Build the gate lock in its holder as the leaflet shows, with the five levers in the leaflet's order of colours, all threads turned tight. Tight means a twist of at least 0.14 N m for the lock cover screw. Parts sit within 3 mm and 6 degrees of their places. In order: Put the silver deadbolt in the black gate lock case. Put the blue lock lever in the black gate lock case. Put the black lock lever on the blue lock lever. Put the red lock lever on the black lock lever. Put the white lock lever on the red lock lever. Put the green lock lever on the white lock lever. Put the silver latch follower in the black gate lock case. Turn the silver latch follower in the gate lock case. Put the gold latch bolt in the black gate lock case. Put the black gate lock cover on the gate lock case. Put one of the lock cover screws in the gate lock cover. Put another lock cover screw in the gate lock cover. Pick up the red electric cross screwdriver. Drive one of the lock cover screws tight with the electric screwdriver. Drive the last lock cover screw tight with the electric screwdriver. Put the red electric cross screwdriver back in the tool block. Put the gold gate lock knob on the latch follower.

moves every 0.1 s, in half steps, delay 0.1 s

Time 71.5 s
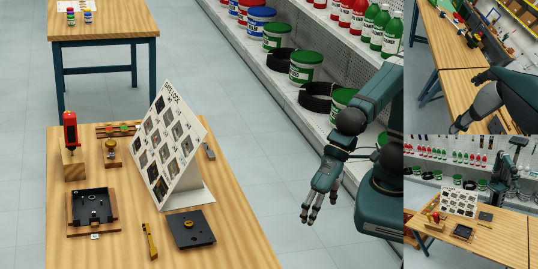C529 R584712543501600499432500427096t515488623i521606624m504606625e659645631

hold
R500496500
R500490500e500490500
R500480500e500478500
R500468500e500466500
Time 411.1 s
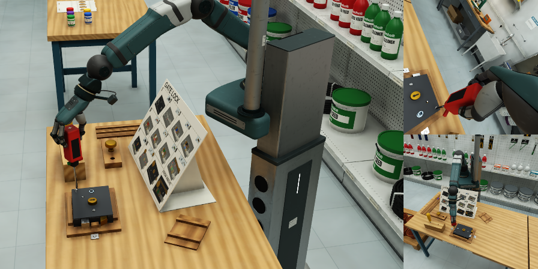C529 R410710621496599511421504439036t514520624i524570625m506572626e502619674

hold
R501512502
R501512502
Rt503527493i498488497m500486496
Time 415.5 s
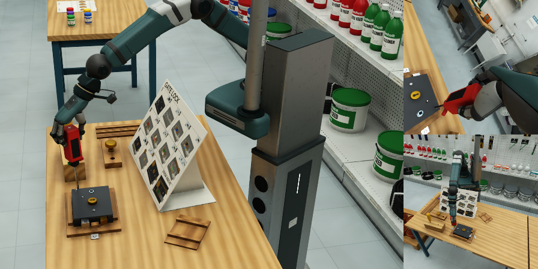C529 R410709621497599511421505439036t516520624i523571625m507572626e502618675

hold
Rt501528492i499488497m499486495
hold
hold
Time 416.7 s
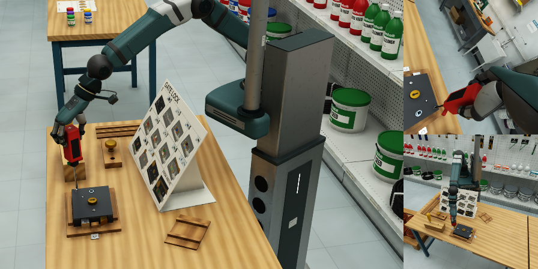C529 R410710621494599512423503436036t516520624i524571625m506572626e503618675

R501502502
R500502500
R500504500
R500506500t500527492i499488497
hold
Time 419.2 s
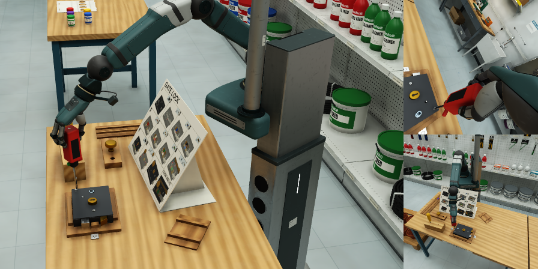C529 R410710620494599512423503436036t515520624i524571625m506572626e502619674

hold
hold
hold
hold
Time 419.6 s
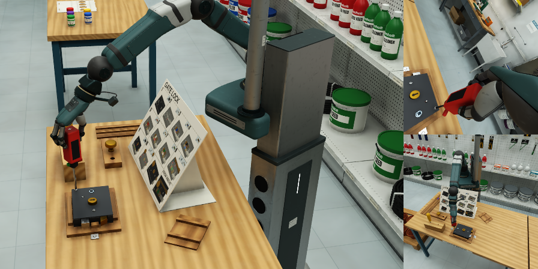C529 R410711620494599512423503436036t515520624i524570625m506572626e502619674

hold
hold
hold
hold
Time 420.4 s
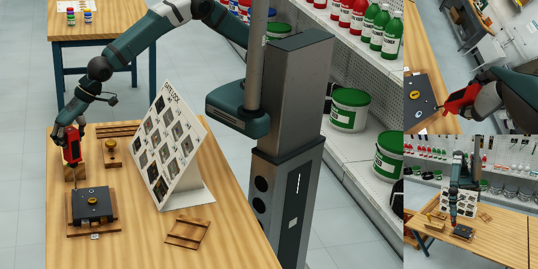C529 R410711620494599512423503436036t515520624i524570625m506572626e502619674

hold
hold
R502510504
hold
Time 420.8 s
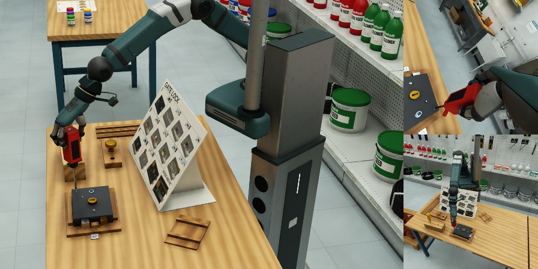C529 R410711620494599512423503436036t514520624i524570625m506572626e502619674

R501510502
Rt504528492
hold
hold
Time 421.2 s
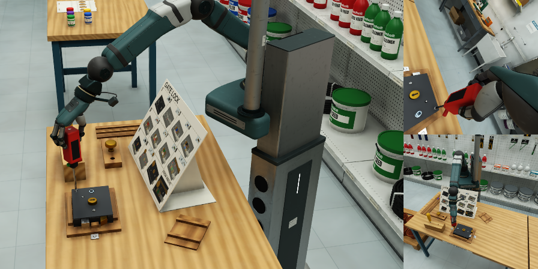C529 R410711620494599512423503436036t514520624i524570625m506572626e502619674

hold
R501510502
hold
hold
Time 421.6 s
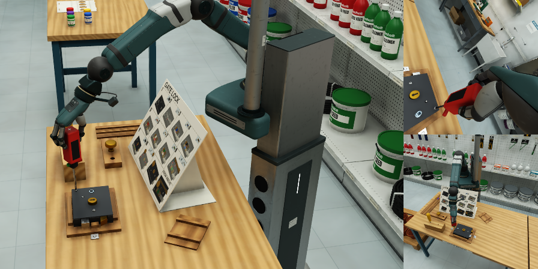C529 R410711620494599512423503436036t514520624i524570625m506572626e502619674

hold
hold
hold
R501510502
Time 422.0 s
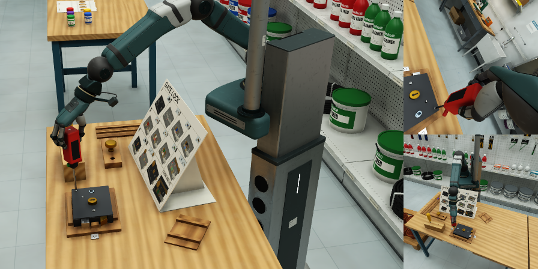C529 R410711620494599512423503436036t514520624i524570625m506572626e502619674

hold
hold
hold
hold
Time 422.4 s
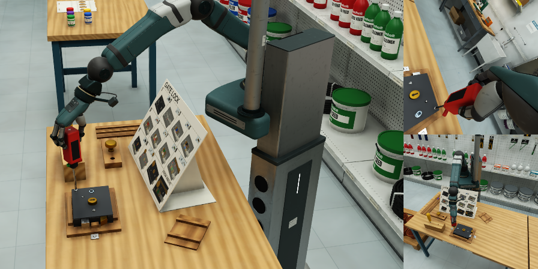C529 R410711620494599512423503436036t514520624i524570625m506572626e502619674

R501510502
hold
hold
hold
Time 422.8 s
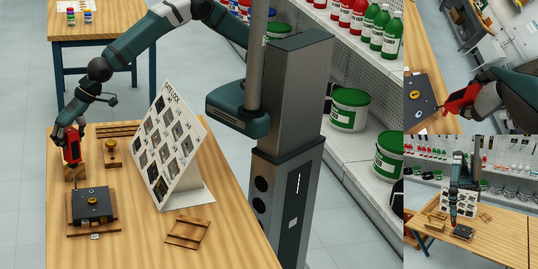C529 R410711620494599512423503436036t515520624i524570625m506572626e502619674

R502512504t505528492m499486495
hold
hold
hold
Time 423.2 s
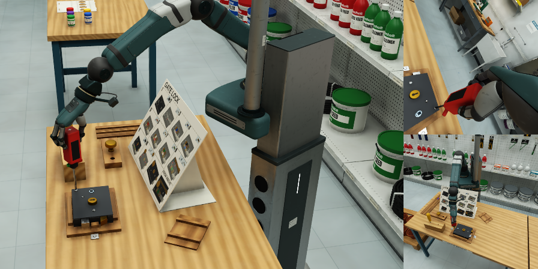C529 R410711621494599512423503436036t516520624i524570625m506572625e502619674

hold
hold
hold
hold
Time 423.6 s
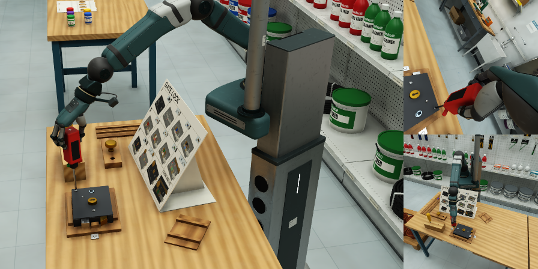C529 R410712621494599512423503436036t516520624i524571625m506571625e502619674

hold
hold
hold
hold
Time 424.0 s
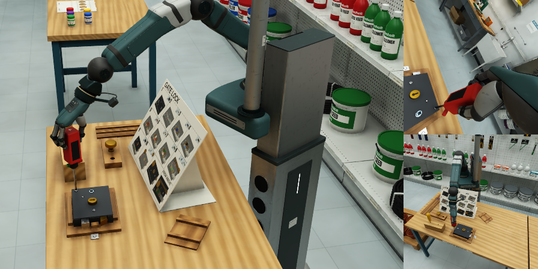C529 R410712621494599512423503436036t516520624i524571625m506571625e502619674

hold
Rt502528493
hold
hold
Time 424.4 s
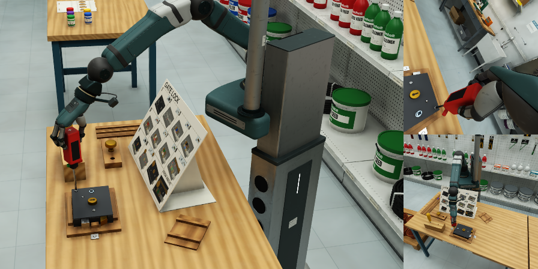C529 R410712621494599512423503436036t516520624i524571625m506572625e502619674

hold
hold
R501510502
hold
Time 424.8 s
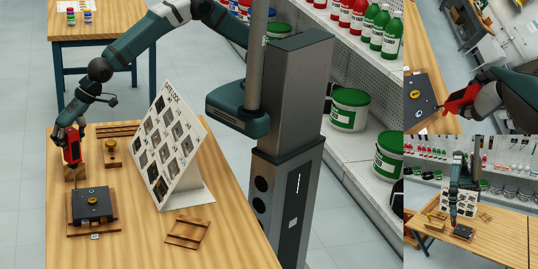C529 R410712621494599512423503436036t515520624i524570625m506572625e502619674

hold
hold
hold
hold
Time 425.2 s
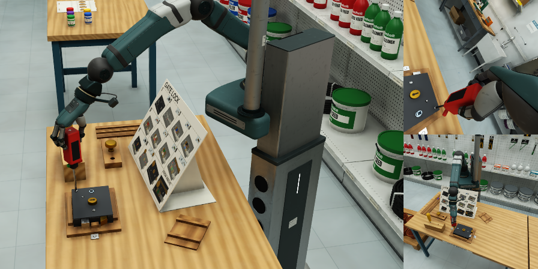C529 R410712621494599512423503436036t514520624i524570625m506572625e502619674

hold
Rt509529492i499491498
Rt514529492i499493499
hold
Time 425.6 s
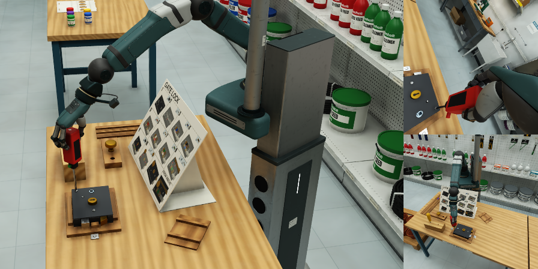C529 R410712620493599512424503436036t504519624i524567624m507573625e502619674

R497506508501502497500t520530492i499495499m498484496
hold
Rt522530492
Rt522527493i499495499m498486496
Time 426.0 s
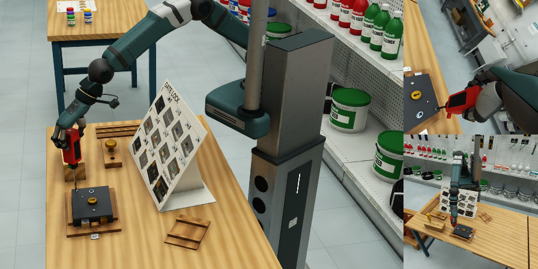C529 R410712619493599512424503435036t504520623i524567625m507573625e502619674

R495504513t520522496i499497499m498488497
R496500515t518518497i499499500m498489498
Rt517515498i499500500m498490498
R496498515t516513498m498491498
R495498513502502499500t515512499i499500500
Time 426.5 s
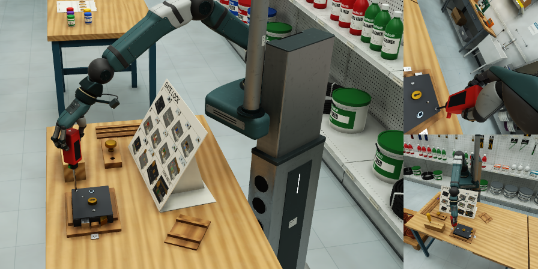C529 R411712619493599513424503435037t506519624i524569625m507574626e502619674

R496498510503498501500t514511499m498492498
R499496509503496503500t513511499
R501496506503494503500t512510499
R502496506507490506500
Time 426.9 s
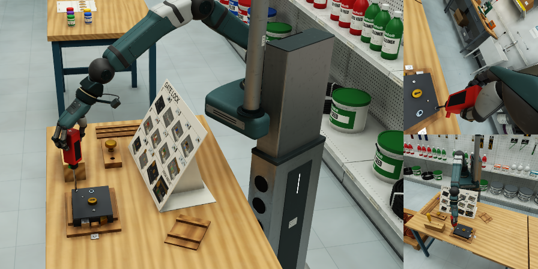C529 R411712619491599514427503432039t509518624i523570625m507574626e503619673

R505496502508486508500
R507496501508486508500
R507496501506486508500t508509499i500499500
R507496501506486508500m500493499
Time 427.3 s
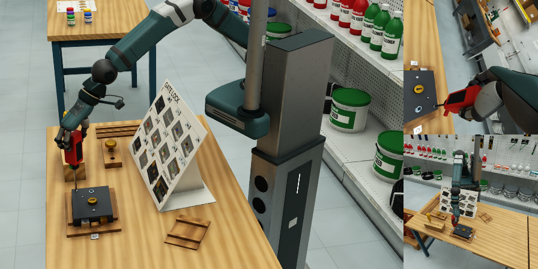C529 R412712618484597518435504424039t513518624i523570625m506574626e504618673

R509496501506486508500
R511496500506486508500m500493498
R511496500506486508500
R511498500507486510500
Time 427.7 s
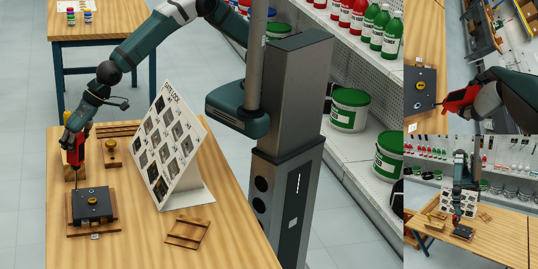C529 R414712618476595521443504418039t516518625i524571626m507573626e505616673

R511498500506488508500
R507496501502492506500
hold
R501496502
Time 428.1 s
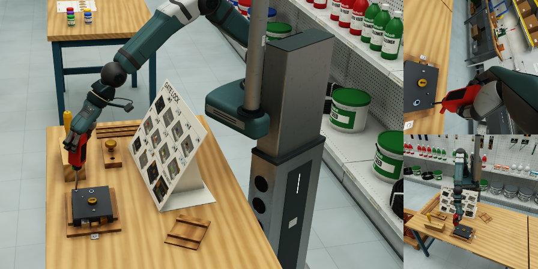C529 R416712617469593522450504414039t518518625i524572626m507573626e507615673

Rt500509499i500497499
Rt499511498i499495499m499493498
R501494502500500500500t499520496i499492498m499490497
R501492502t500529492i498487497m499485495
R501490502
R501488502
hold
R501488502t500527492m500484494
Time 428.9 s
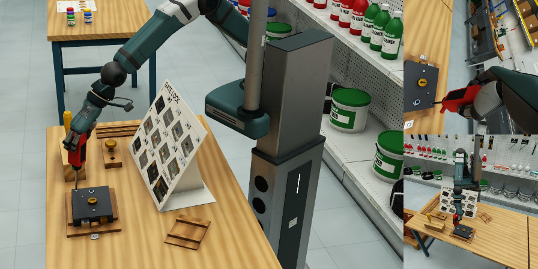C529 R416712617470593522450504414037t517520624i523571626m506573626e507614673

hold
hold
R501500502
hold
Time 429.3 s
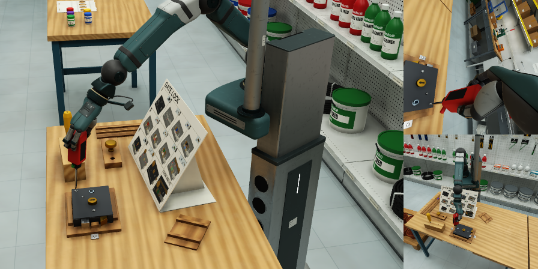C529 R416710617469593522450503414037t517520624i523571626m506572626e507614673

Rt499527493
R501500502
hold
hold
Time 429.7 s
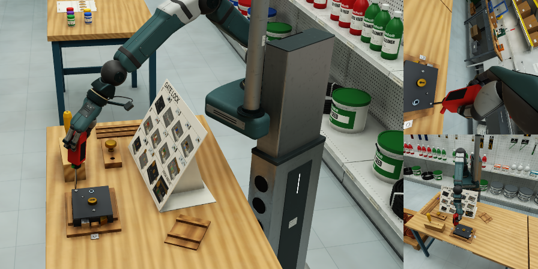C529 R416711618469593522450504414037t516520625i523571626m506572626e507614673

hold
R498484510500502500500t499528492i499487497
R490470522499506498500
R471464558496518495500
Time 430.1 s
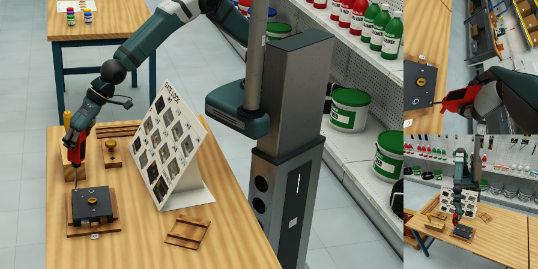C529 R415709619470593522449504414037t516520625i523571626m506572626e507614674

R455468593494530492500
R447468616493534490500
R449468624493536490500
R455468628493536490500
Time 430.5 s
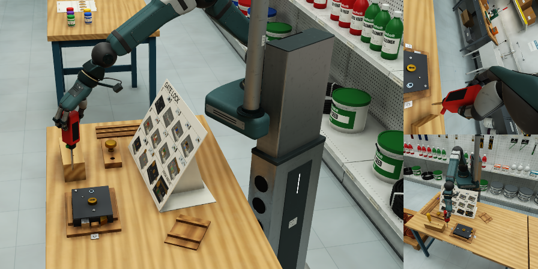C529 R406702638481595523432504427037t515520625i523571626m506573626e506612681

R462472625494536492500
R473486599495528493500
R483500568497518497500
R493510534
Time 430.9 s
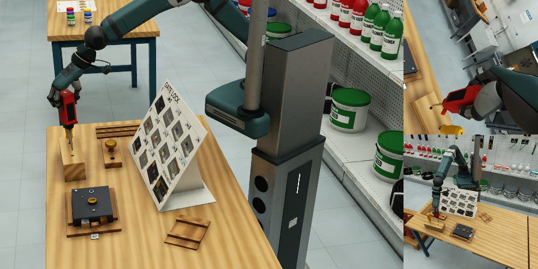C529 R400699660492597522417506444037t515520625i523571626m506573626e504610690

R497510514500504500500
R500506504
hold
hold
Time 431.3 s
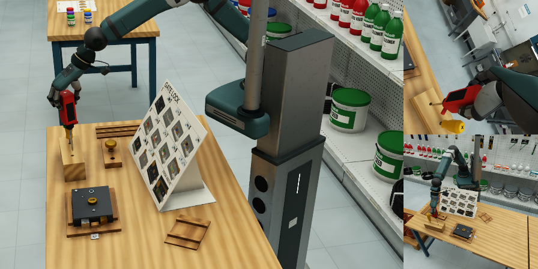C529 R399701663493597522416505446037t515520625i523571626m506573626e503611691

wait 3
R502496499
hold
R502496499
hold
hold
R502504499498500501500
R504510498499502503500
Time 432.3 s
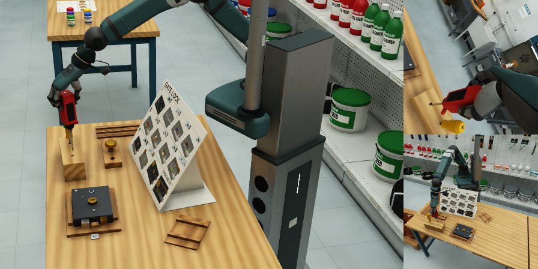C529 R399701663492597522416505446037t515520625i523571626m506573626e503611691

R504514498498502501500
R502514499498502501500
R501512502
R501508502
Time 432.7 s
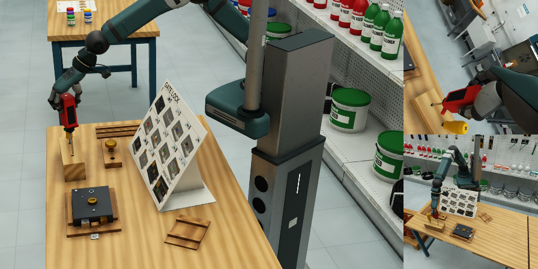C529 R399704663492598520415504447037t515520625i523571626m506573626e503611691

hold
R502500499
hold
hold
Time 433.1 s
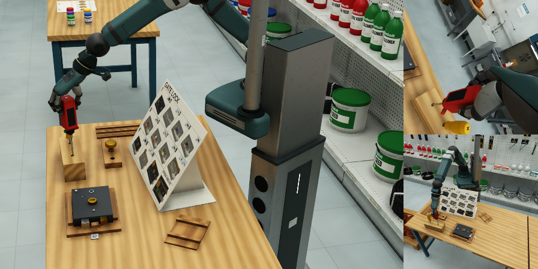C529 R399705663492598520415504447037t515520625i523571626m506573626e502612691

R501510502
R501524502
R500540500
R500546500
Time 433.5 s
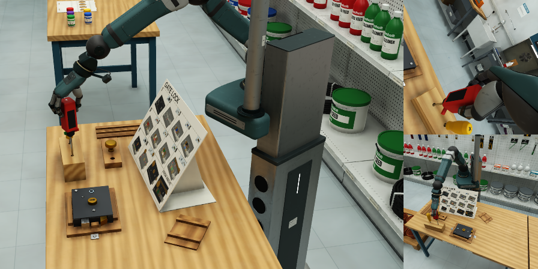C529 R399708663492598520415504447037t515520625i523571626m506573626e501613691

R503546501
R501536502i500488497
R500526500
R500514500
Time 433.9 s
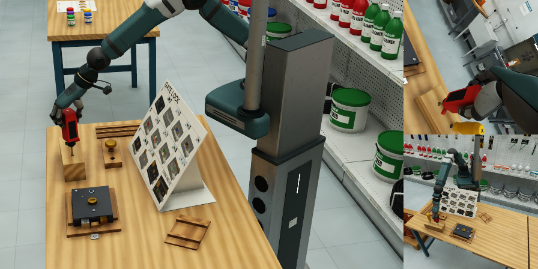C529 R399718663492598520415504447037t515520625i524571626m506573626e498616690

R502506499
hold
hold
hold
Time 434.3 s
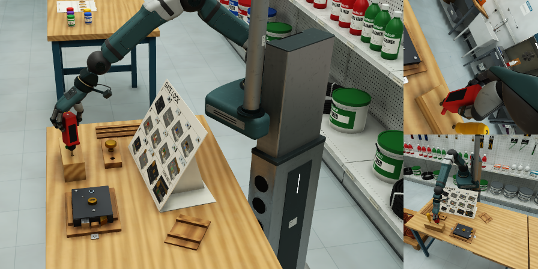C529 R399720663492598520415504447037t515520625i525571626m507573626e497617690

Rt500522494i499491498m499487495
Rt500518496i499493499m499489497
Rt500515497i499495499m499490497
Rt500513497i499496499m499491497
Rt500512498m499492498
Rt500511498i500496499
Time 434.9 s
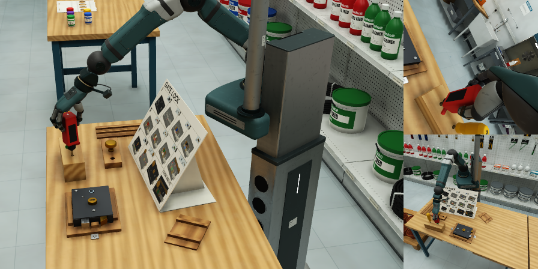C529 R399720663492598520415504447038t515519624i524571626m506573626e497617690

R501498502498502501500t499510498i500497499m500493498
R500496504491512499500
R500496504484524498500t499509499
R500496504479530496500m500494498
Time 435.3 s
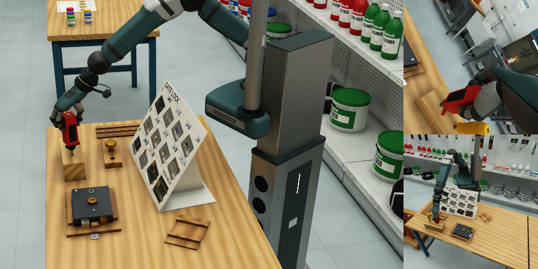C529 R399720663493598517412502453038t515519624i524571625m506573626e497617690

R498498505480530493500i500498500
R498498505488518497500
Rt500509498
hold
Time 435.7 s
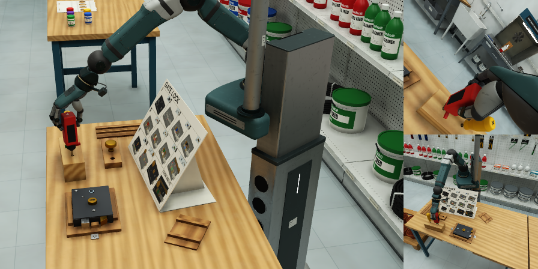C529 R399720664498600506405500468039t514519625i525571626m506573626e497617691

R502496499500500500500
R502498499t500507499m500495499
Rt500502500i500499500m500498500
Rt500499500i500501500m500501500
Rt500497500i500503500m500503500
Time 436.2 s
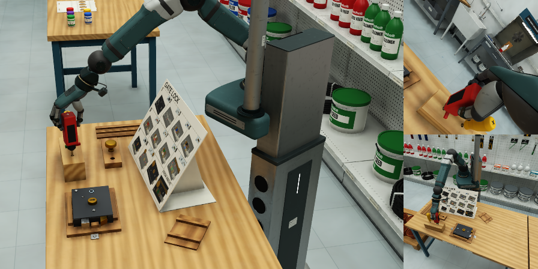C529 R399720663498600506405500468040t514518624i525572626m506574626e497617691

Rt500495500i500506500m500505500
Rt500487500i500514500m500514499
Rt501491500m500511499
Ri499508500m500507499
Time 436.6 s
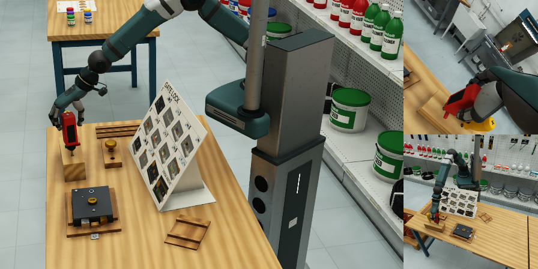C529 R399720663498600506405500468057t514510625i525581626m506583626e497617691

hold
hold
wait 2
R500486500
R500470500
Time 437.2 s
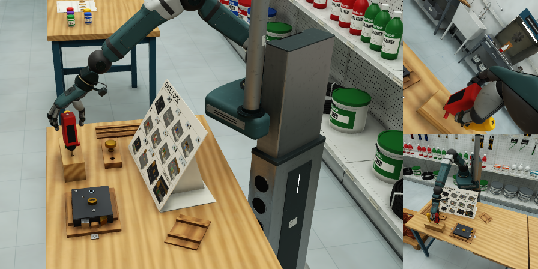C529 R399720663498600506405500468064t515507624i524586626m506586625e497617691

R501458502
R501450502
R500442500
R500436500
